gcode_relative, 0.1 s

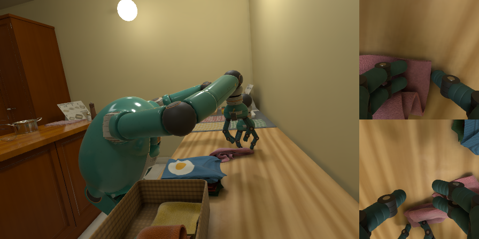R 547 -110 910, 4 13 -99, -99 10 -3, 32, tips 0 -25 146, 12 24 147, -12 24 146. L 592 91 798, -1 -1 -100, 97 26 -1, 30, tips 0 24 146, 12 -23 146, -12 -23 146. Base. Camera 512 -887 1156, -24 95 -18, 97 22 -12

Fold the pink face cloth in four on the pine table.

T1 G91 G1 X0.0 Y0.0 Z0.0 A0.0 B0.0 C0.0 S32.4
T2 G91 G1 X0.3 Y0.1 Z0.5 A-0.4 B1.2 C0.0 S31.4
